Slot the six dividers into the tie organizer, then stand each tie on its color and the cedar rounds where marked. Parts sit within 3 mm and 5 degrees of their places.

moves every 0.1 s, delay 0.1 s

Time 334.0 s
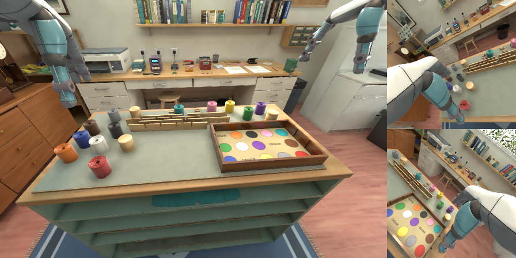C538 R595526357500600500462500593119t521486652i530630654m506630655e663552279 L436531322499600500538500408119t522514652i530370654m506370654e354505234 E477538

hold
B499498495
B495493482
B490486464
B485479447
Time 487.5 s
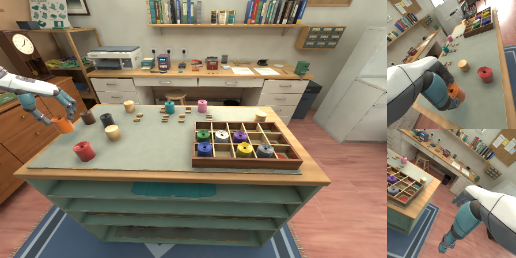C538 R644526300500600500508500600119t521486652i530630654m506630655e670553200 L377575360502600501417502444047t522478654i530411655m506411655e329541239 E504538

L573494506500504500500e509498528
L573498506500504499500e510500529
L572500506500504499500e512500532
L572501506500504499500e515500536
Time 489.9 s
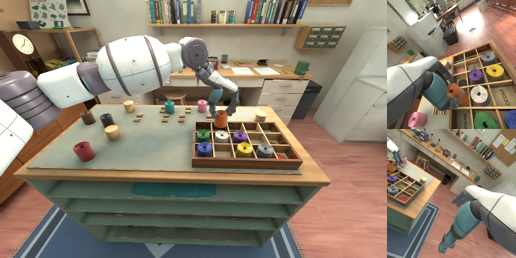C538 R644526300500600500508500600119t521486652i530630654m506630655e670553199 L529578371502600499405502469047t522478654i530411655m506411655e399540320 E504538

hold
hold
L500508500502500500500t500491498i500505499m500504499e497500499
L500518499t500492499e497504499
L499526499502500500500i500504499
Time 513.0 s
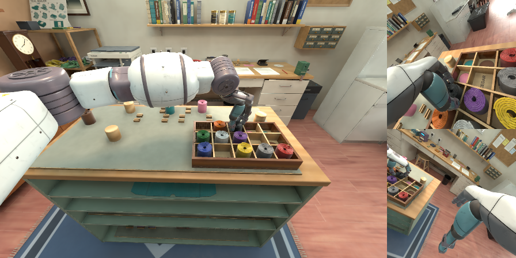C538 R644526300500600500508500600119t521486652i530630654m506630655e670553200 L546591370501600502426502432050t522480653i530409655m506410655e414538325 E504538

L500499500t500505500i500495500m500495500
L500497500t500507500i500490500m500490500
L499489500t500507500i500490500m500490500
L496482500t500503500
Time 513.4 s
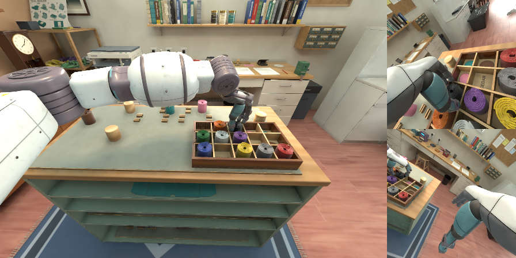C538 R644526300500600500508500600119t521486652i530630654m506630655e670553200 L546590370501600502426502432064t522486653i530402655m505402655e414538325 E504538

L480477502t499500500
L463479505t500499500e469490490
L448485508e457494485
L442492509e454498482
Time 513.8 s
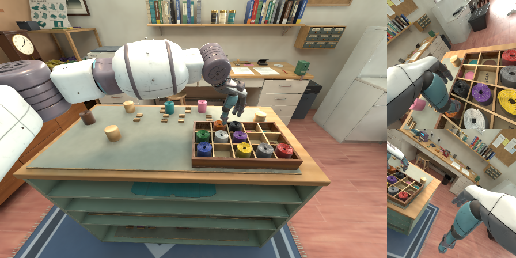C538 R644526300499600500508500600119t521486652i530630654m506630655e670553200 L536582371501600502426502432069t521487653i530398655m505398655e407534323 E504538

L440497510e452502479
L441499509e453503477
L441500509e456503476
L440500509e457503474
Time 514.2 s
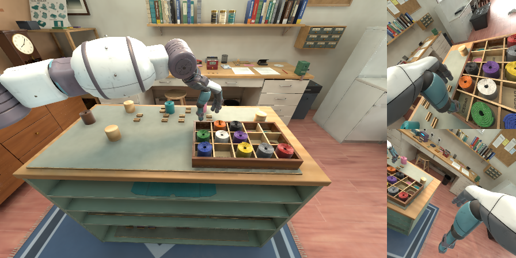C538 R644526299499600500508500600119t521486652i530630654m506630655e670553199 L513580375501600502426503432069t521487653i530398655m505398655e388535315 E504538

L440500509e461503474
L440500509e464504474
L441500509e464504472
L441500509e468505473
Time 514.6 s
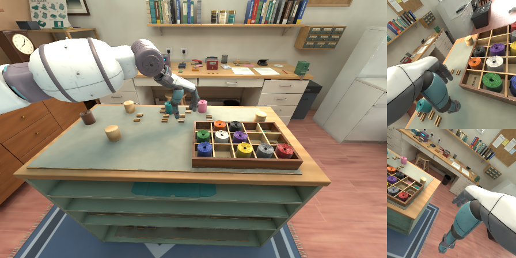C538 R644526300500600500508500600119t521486652i530630654m506630655e670553200 L488580379501600502426502432069t521487653i530398655m505398655e371536304 E504538

L441500509e469505472
L440500509e472503473
L440501509e474503473
L441499509e476503473
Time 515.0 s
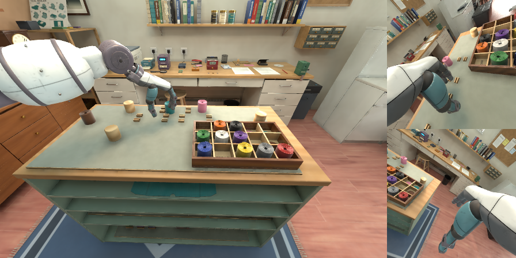C538 R644526299500600500508500600119t521486652i530630654m506630655e670553199 L464580382501600502426502432069t521487653i530398655m505398655e359538292 E504538

L441500509e479503475
L440500509e480503475
L440501509499499500500e483503478
L441500509e485502479
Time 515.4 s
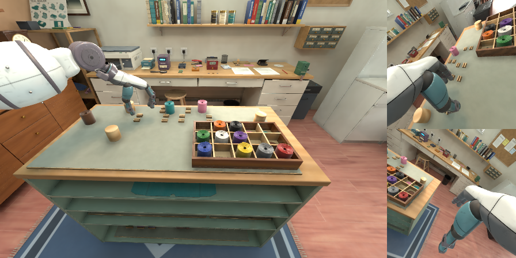C538 R644526300500600500508500600119t521486652i530630654m506630655e670553200 L440580386501600502426502432069t521487653i530398655m505398655e350539282 E504538

L441500508e487502481
L441499508e489501483
L440501508e490502484
L441500509e492501487
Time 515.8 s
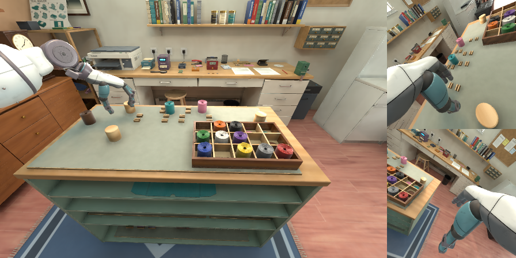C538 R644527300500600500508500600119t521486652i530630654m506630655e670554200 L416580390502600501427502432069t521487653i530398655m505398655e344541274 E504538

L441501509e494503490
L442500509e496501493
L441501509e498500497
L441503509e499500498
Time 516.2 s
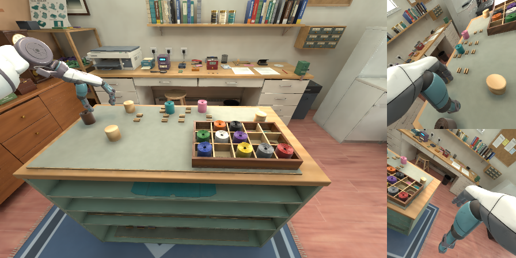C538 R644526299500600500508500600119t521486652i530630654m506630655e670553200 L392580393502600501427502432069t521487653i530398655m505398655e342541270 E504538

L447506508
L456509507
L471512504
L484513502
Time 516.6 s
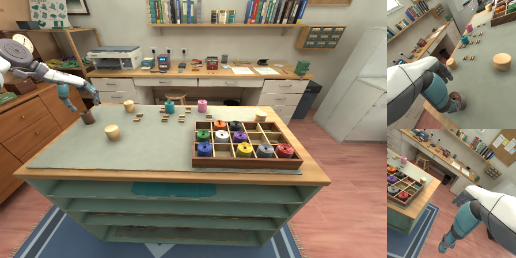C538 R644526299500600500508500600119t521486652i530630654m506630655e670553200 L372582396502600501427502432069t521487653i530398655m505398655e342542270 E504538

L494509501
L498503501
hold
hold
hold
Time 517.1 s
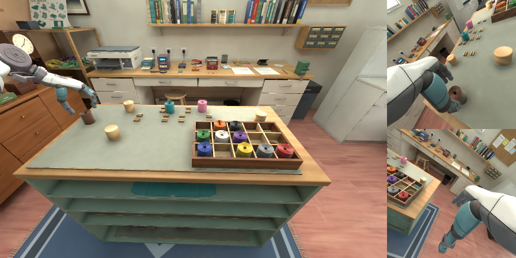C538 R644526299500600500508500600119t521486652i530630654m506630655e670553200 L369586397502600501427502432069t521487653i530398655m505398655e342543270 E504538

L500508500t500496500i500503500m500504500
L500516501t500495500i500505500m500505500
L500518501t500495500m500505500
L500513500t500496500i500505500m500505500
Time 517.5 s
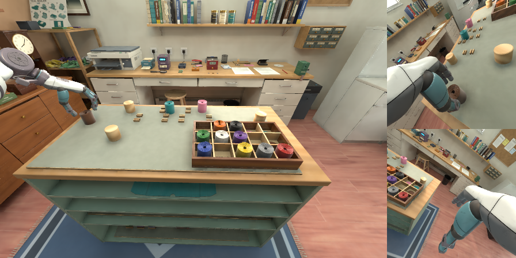C538 R644526299500600500508500600119t521486652i530630654m506630655e670553200 L369590397502600501427502432061t522483653i530401655m505401655e342544270 E504538

L500506500t500496500i500505500m500505500
Lt500496500i500505500m500505500
L500500500t500496500i500506500m500505500
Lt500496500i500506500m500505500
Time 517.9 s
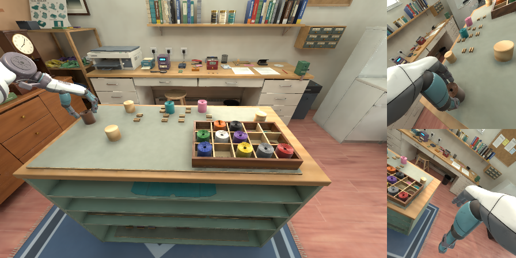C538 R644526299500600500508500600119t521486652i530630654m506630655e670553200 L369592397502600501427502432051t522479653i530407655m506408655e342545270 E504538

L500501500t500501500i500506500m500505500
Lt500498500i500502500m500501500
Lt500493499i500503499m500500499
Lt500488498i500504498m500501499
Li500505498
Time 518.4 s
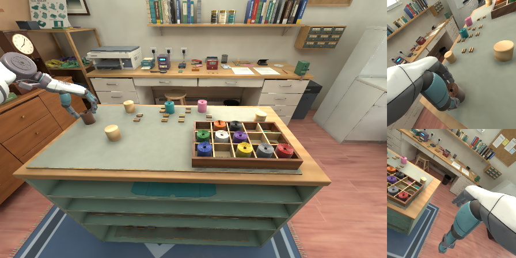C538 R644526299500600500508500600119t521486652i530630654m506630655e670553200 L369592397502600501427502432048t521478653i530411655m505410654e342545270 E504538

Lt501490499i500507499m500504499
L501498500
L501490500e500494500
L503479499e500491501
L512466497e499488498
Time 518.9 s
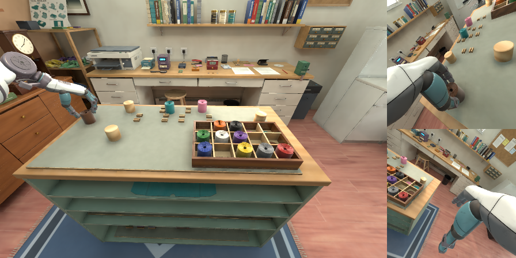C538 R644526299500600500508500600119t521486652i530630654m506630655e670553199 L369591397502600501427502432047t521477653i530411655m505410654e342545270 E504538

L525459495e500488500
L542462492e500489500
L557471489e500492500
L566485486e500495500
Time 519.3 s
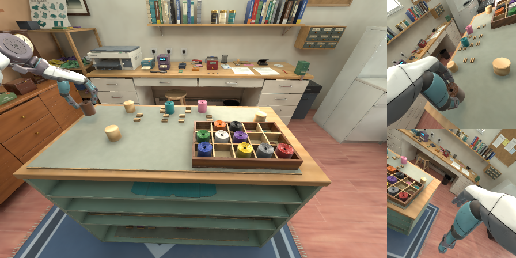C538 R644526300500600500508500600119t521486652i530630654m506630655e670553200 L378577395501600501427502432047t521478653i530411655m505410654e341540270 E504538

L568493486e501496502
L568498486e503497505
L569501486e505499508
L569499486e507498511
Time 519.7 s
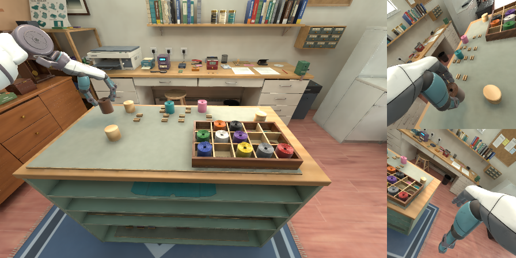C538 R644526299500600500508500600119t521486652i530630654m506630655e670553200 L405572389501600501427501432047t521478653i530411655m505410654e342538271 E504538

L569500486e511498517
L569500486e512497518
L569500486e514497520
L569500485e517496523
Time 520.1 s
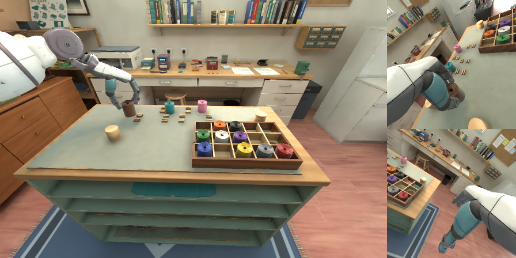C538 R644526300500600500508500600119t521486652i530630654m506630655e670553200 L433573383501600501427502432047t521478653i530411655m505410654e346537277 E504538

L569499485e521496527
L569500486e524496529
L569500486e526497530
L570499486e531494532
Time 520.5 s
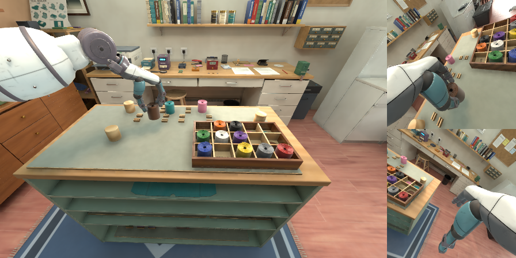C538 R644526300500600500508500600119t521486652i530630654m506630655e670553200 L461573377501600501427501432047t521478653i530411655m505410654e354535288 E504538

L569500485e533495532
L569499485e537491532
L568501485e540492532
L569499486e544492532
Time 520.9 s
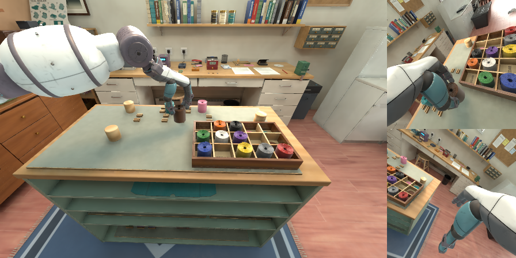C538 R644526300500600500508500600119t521486652i530630654m506630655e670553200 L489573371501600501427501432047t521478653i530411655m505410654e368533301 E504538

L569501485e546496531
L569499485e551494530
L569500485e551493527
L569499485t502489499i499507499e554494525
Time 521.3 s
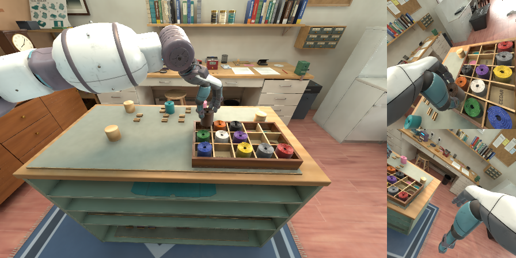C538 R644526299500600500508500600119t521486652i530630654m506630655e670553199 L517573365501600501427501432047t521478653i530411655m505410654e387530314 E504538

L569500486e558494523
L569501485e559495520
L569500485e561496517
L568501485e560495513
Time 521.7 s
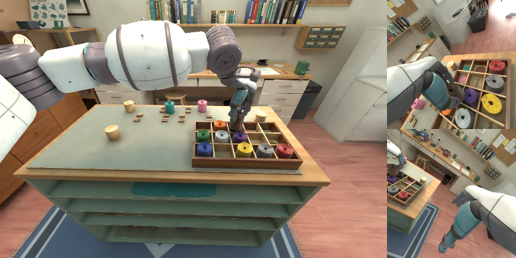C538 R644526300500600500508500600119t521486652i530630654m506630655e670553200 L545573359501600501427501432047t522477653i530411655m505410654e411527323 E504538

L566501486e561497510
L558504488e553498506
L549508490e546503504
L533510493e531505502
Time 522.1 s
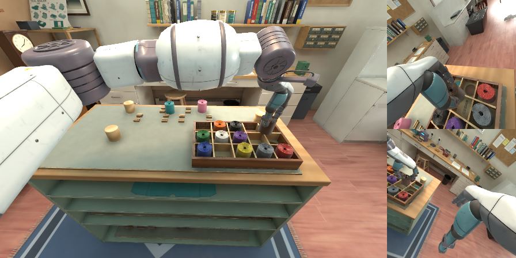C538 R644526300500600500508500600119t521486652i530630654m506630655e670553200 L572574354501600501427501432047t522477653i530411655m505410654e436526328 E504538

L518513496e515506501
L506507500
hold
Lt500490499m501503500
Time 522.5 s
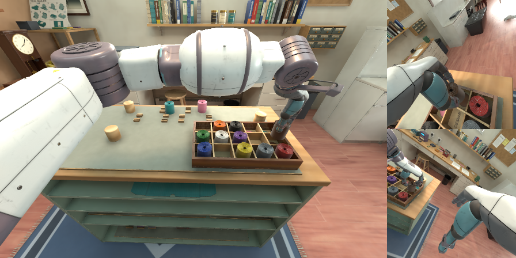C538 R644526300500600500508500600119t521486652i530630654m506630655e670553199 L581578351501600502427502432047t522477653i530411655m505410654e445527328 E504538

L500500500
hold
hold
hold
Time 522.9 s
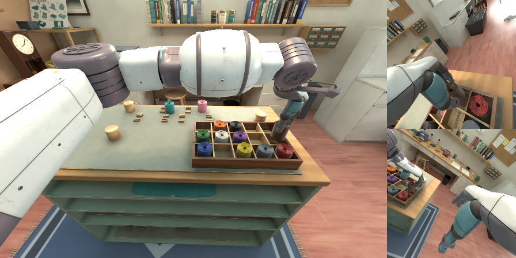C538 R644526300500600500508500600119t521486652i530630654m506630655e670553200 L581578351501600502427502432047t522477654i530411655m506410655e445527328 E504538

L499507500
L499516500t500492499i500506499m500502499
L499525500t500493499i500505499
L500528500
L500523500t500494499i500504499e501510501
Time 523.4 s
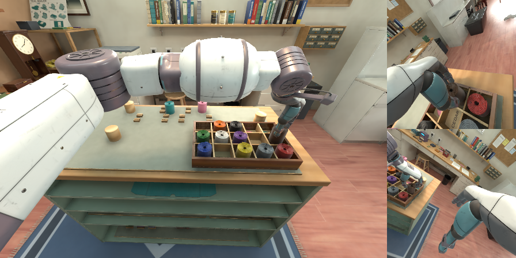C538 R644526300500600500508500600119t521486652i530630654m506630655e670553200 L581584351501600502427502432047t522478654i530411655m506410655e445531329 E504538

L500516499
L500507500m500501500
hold
hold
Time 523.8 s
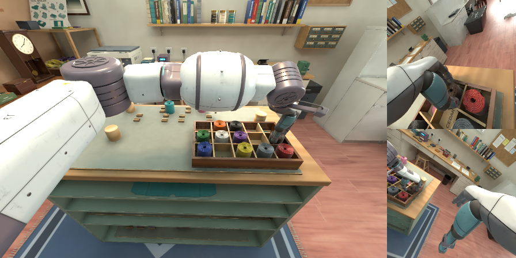C538 R644526299500600500508500600119t521486652i530630654m506630655e670553200 L581591351501600502427502432047t521478653i530411655m506410654e445534329 E504538

L500500500
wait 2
L500500500500501501500t500497500i500502500m500501500
Lt501500500i500501500m500501500
Lt500501500i500499500m500499500
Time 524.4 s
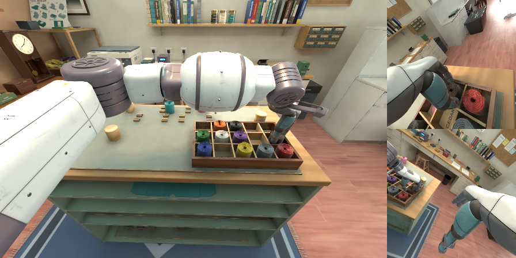C538 R644526299500600500508500600119t521486652i530630654m506630655e670553200 L581591351501600502427502432048t521478653i530410655m506410655e445534329 E504538

hold
Lt500501500i500498500m500498500
Li500498500m500498500
Lt500505500i500494500m500495500
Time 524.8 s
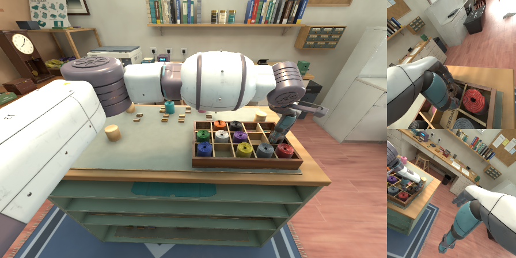C538 R644526299500600500508500600119t521486652i530630654m506630655e670553200 L581590351501600502426502432051t522480653i530409655m506408655e445534329 E504538

L500498500t500507500i500488500m500491500
L500491500t500507500i500488500m500491500
L498483502t500503500i500493500
L489478512i500499500
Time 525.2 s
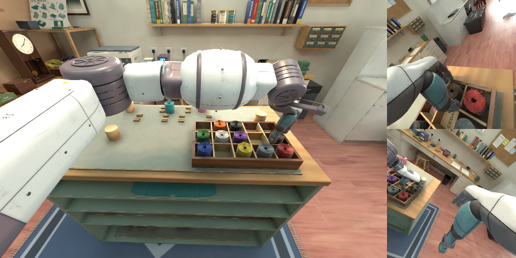C538 R644526299500600500508500600119t521486652i530630654m506630655e670553199 L581588351501600502426502432069t521487654i530397655m506399655e445533329 E504538

L477479524e481491499
L467485535i500502500e471493498
L462491540e470500498
L460496542e468502497
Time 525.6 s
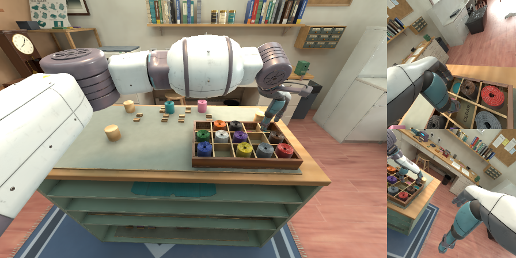C538 R644526299500600500508500600119t521486652i530630654m506630655e670553200 L571581362500600502426501432069t521487653i530398655m506398655e438530328 E504538

L460499543
L460500543
L461500542
L460500542e477506496
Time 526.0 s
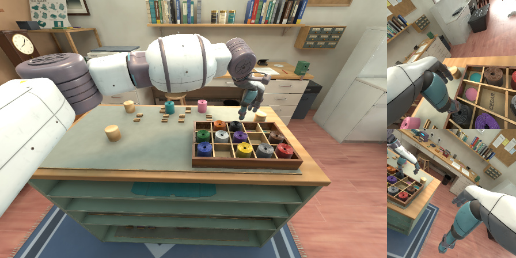C538 R644526300500600500508500600119t521486652i530630654m506630655e670553200 L555580379501600501426501433069t521487653i530398655m506398655e426532327 E504538

L460500542e480503496
L460500543e482503496
L461500542e486505497
L460500542e489506498
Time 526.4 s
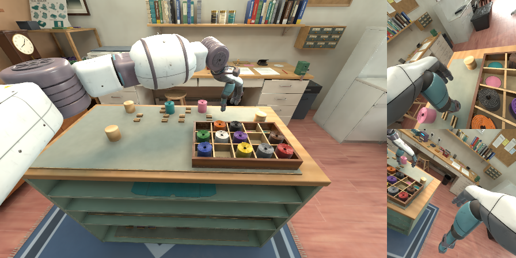C538 R644526300500600500508500600119t521486652i530630654m506630655e670553200 L539581396501600501426501433069t521487653i530398655m506398655e418534326 E504538

L461500542e490506497
L461502542e495506499
L461504541500499500500e496506499
L465507536e497507499
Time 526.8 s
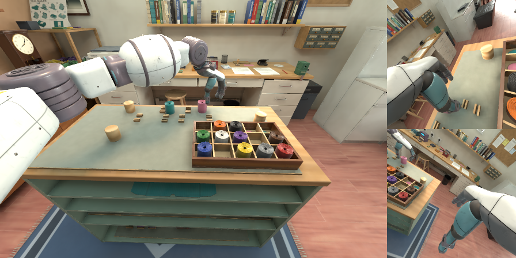C538 R644526300500600500508500600119t521486652i530630654m506630655e670553200 L523581414501600501426501433069t521487653i530398655m506398655e415537325 E504538

L471510530e500508500
L483511519e501507500
L492512510
L498509503
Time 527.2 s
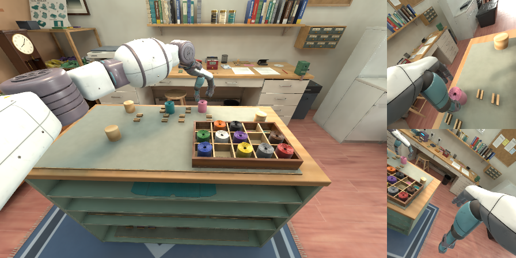C538 R644526299500600500508500600119t521486652i530630654m506630655e670553199 L513585424501600501427501432069t521487653i530398655m506398655e415539325 E504538

hold
hold
hold
hold
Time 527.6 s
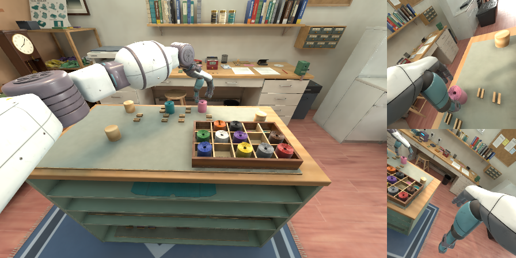C538 R644526299500600500508500600119t521486652i530630654m506630655e670553200 L513586425501600501427501432069t521487653i530398655m506398655e415541325 E504538

L500507500500500499500t500499500i500502500m500502500
L500514500t500495500i500505500m500505500
L499517500m500505500
L500513500t500496500i500505500m500506500
Lt500496500i500505500m500506500
